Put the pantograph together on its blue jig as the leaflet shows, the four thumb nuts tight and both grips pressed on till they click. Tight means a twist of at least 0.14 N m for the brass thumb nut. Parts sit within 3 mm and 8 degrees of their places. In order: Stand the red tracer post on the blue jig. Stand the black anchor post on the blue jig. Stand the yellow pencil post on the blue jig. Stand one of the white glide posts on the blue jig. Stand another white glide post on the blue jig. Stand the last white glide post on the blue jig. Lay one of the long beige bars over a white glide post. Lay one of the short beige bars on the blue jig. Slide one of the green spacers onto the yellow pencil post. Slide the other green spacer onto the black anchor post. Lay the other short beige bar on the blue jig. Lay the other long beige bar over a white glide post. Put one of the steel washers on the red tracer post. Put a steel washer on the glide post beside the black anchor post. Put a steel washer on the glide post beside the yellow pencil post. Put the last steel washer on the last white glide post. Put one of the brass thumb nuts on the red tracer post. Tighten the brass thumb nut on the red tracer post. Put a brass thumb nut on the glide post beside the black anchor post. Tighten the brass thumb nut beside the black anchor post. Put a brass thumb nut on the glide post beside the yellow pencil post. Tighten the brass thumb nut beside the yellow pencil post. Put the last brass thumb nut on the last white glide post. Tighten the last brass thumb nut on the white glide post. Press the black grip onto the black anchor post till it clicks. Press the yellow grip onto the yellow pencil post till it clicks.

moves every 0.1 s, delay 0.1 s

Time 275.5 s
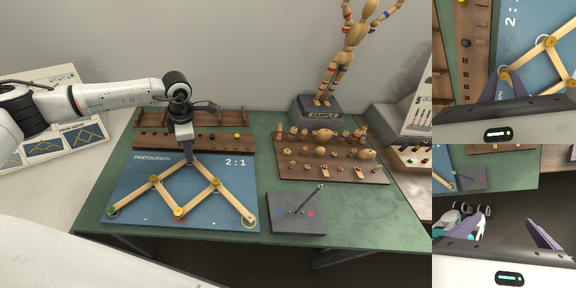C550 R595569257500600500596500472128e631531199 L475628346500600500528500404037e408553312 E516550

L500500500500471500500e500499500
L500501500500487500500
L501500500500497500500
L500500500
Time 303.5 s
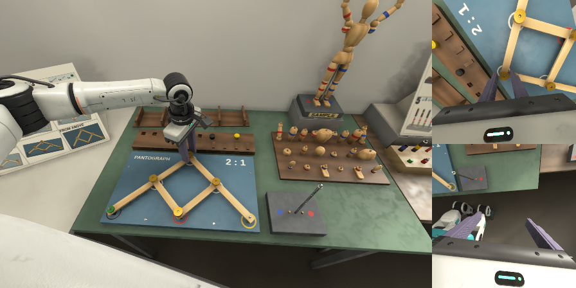C550 R595569257500600500596500472128e631531199 L475629345500600500455500411035e408551313 E516550

L501483501500500498500
L506480508497498494500
L513482515495497490500
L519486522494496487500
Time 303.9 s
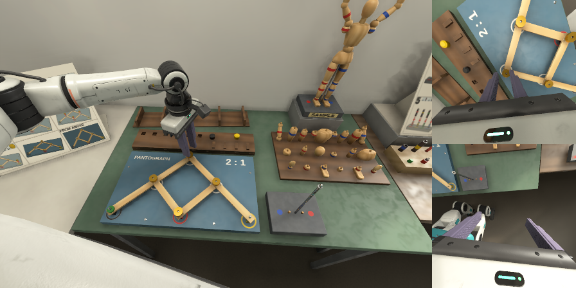C550 R595569257500600500596500472128e631532199 L477622348506600497457500410032e407549313 E516550

L522491527494495486500
L523496530494495485500
L524499530495495485500
L523503530495495485500
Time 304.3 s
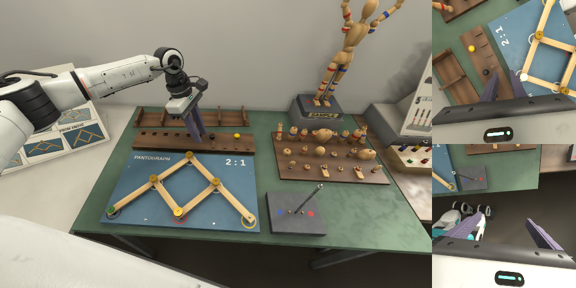C550 R595569257500600500596500472128e631531199 L487619360528595489464500407032e413550315 E516550

L522506530495495485500
L518512523496495487500
L513516516498496489500
L506516509499497493500
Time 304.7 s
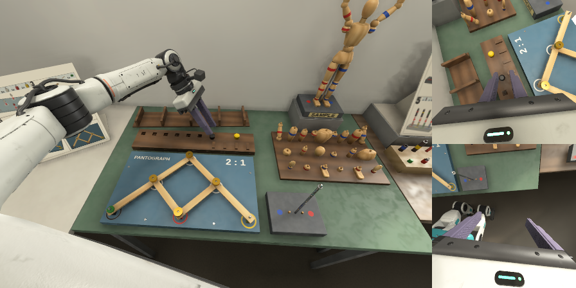C550 R595569257500600500596500472128e631531198 L495622371548586484470499405032e424555317 E516550

L502514503
L500509500
L500504500501500500500
hold
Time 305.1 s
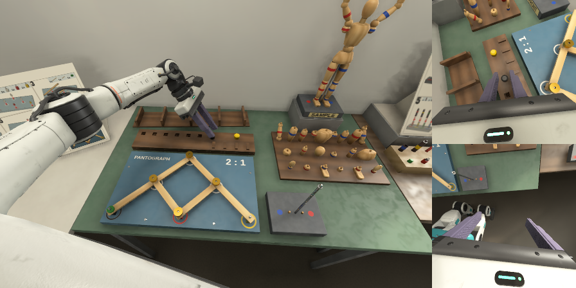C550 R595569257500600500596500472128e631531199 L496627372552584484472500404032e428559316 E516550

hold
hold
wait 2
L500510500
L500519501
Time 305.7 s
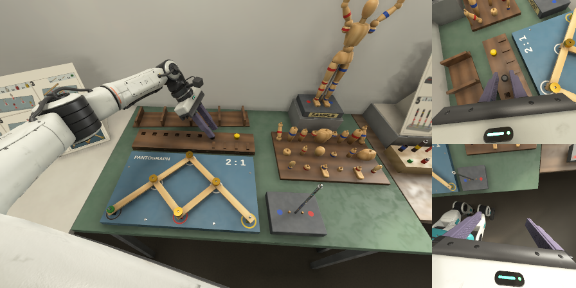C550 R595569257500600500596500472128e631531199 L496629372552584485472500404032e428560316 E516550

L500516500
L499507501
hold
hold
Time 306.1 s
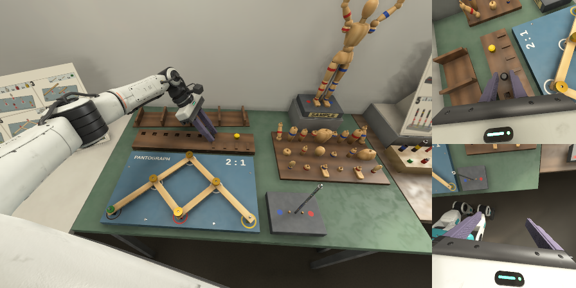C550 R595569257500600500596500472128e631531199 L496634372552584485472500404032e430561316 E516550

L501500500500500500468
hold
hold
hold
hold
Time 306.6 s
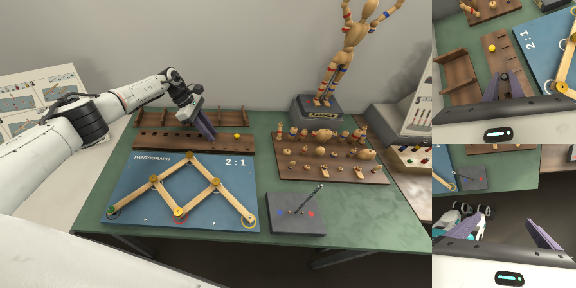C550 R595569257500600500596500472128e631531199 L496634372552584485472500404021e430561316 E516550

hold
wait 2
L500489500
L499478499
L495469495
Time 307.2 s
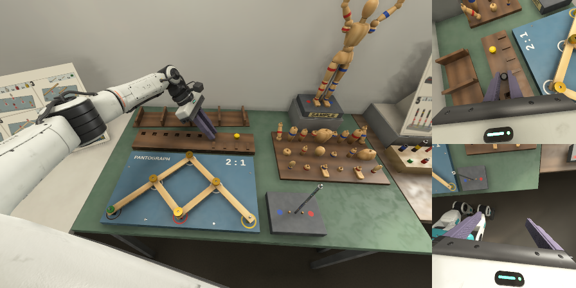C550 R595569257500600500596500472128e631531198 L496630372552584485472500404021e429561316 E516550

L489466489
L478471478500499500500
L469479468
L465486463499499499500
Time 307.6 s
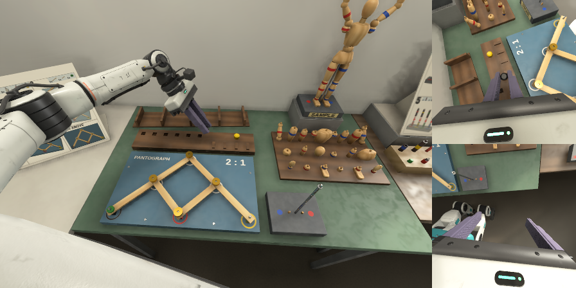C550 R595569257500600500596500472128e631531198 L489617365552585487474501404021e414556314 E516550

L464491462498499499500
L463494461498499500500
L463495461
L463496462499499500500
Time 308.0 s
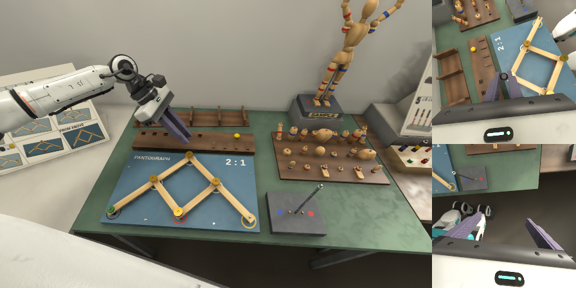C550 R595569257500600500596500472128e631531198 L473613349552584488476501403021e391554302 E516550

L463498462
L463499462499499499500
L463500462
L463501462499499500500
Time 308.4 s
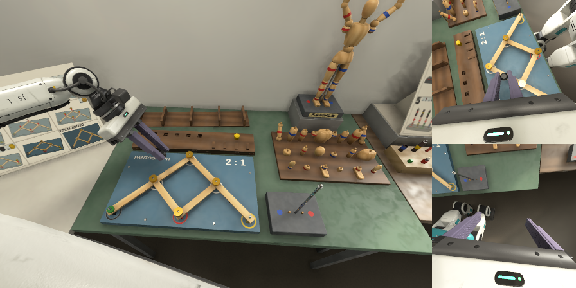C550 R595569257500600500596500472128e631532198 L457612332553584489478501402021e374547285 E516550

L463502462
L463503462499499500500
L463505462499499500500
L463507462499499500500e492472459
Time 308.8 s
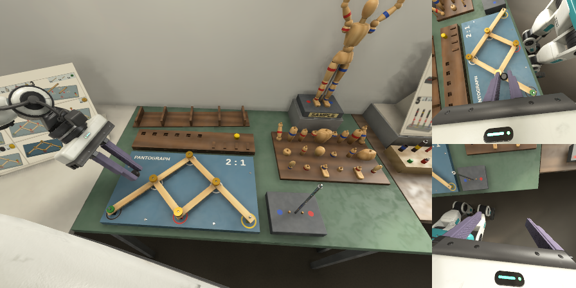C550 R595569257500600500596500472128e631532199 L440613315553584489480500402021e364534266 E516550

L465509464500499500500
L470513470500499500500
L477516476499499500500
L487516487
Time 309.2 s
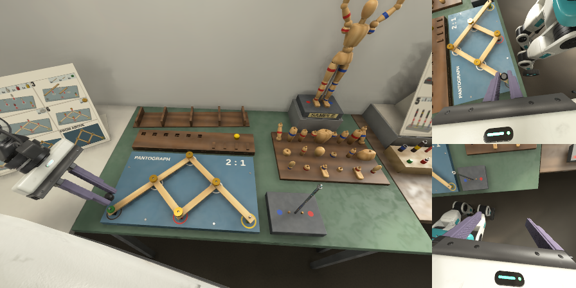C550 R598571256500600500596500473128e635533198 L429619298554584491483501402021e366524247 E516550

L495515496
L499510500
L500504500500500501500
hold
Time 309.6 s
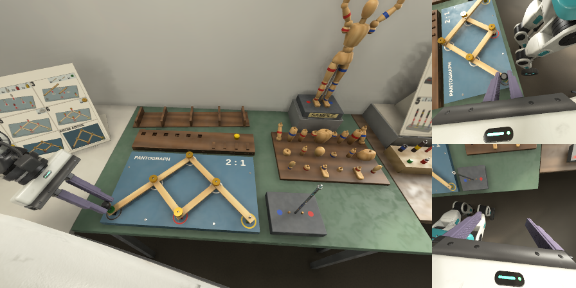C550 R598571256500600500596500473128e635533198 L427625296554584491483500401021e366524246 E516550

hold
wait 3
L500502501
L499504501
L499507500
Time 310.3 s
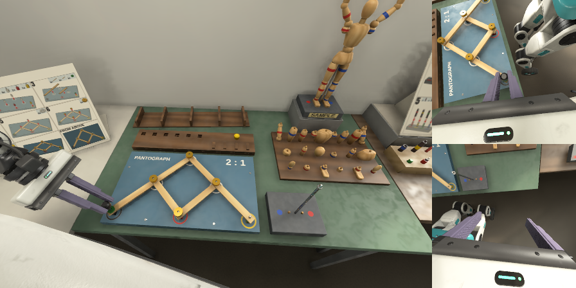C550 R598571256500600500596500473128e635533198 L427625296553584491483500401021e366524247 E516550

L500508500
L500506500
L500503500
hold
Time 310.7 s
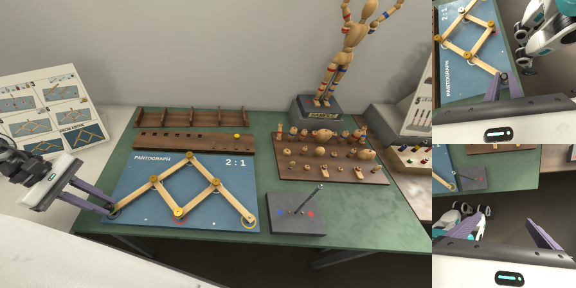C550 R598571256500600500596500473128e635533198 L426628296553584491483500401021e366525248 E516550

hold
L500502500
L500504500
L500504500
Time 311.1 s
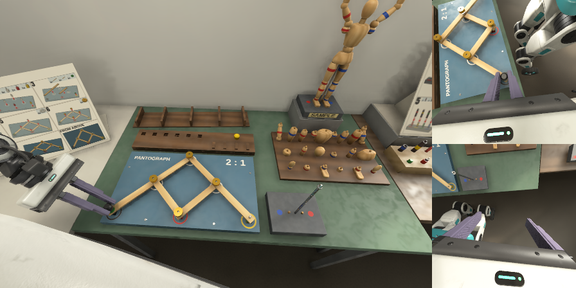C550 R598571256500600500596500473128e635533198 L426629296553584491483500401021e366525249 E516550

L500505500
hold
hold
L500505500500500500514
L500505500500500500512
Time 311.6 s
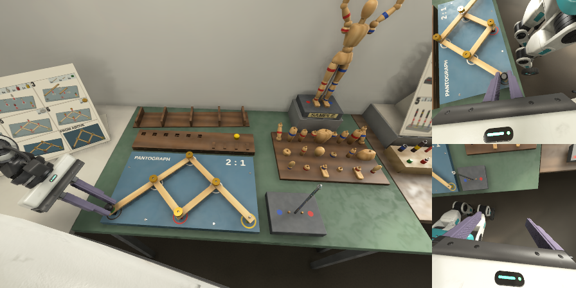C550 R598571256500600500596500473128e635533198 L426629296554584491483500401021e366525249 E516550

hold
hold
hold
hold
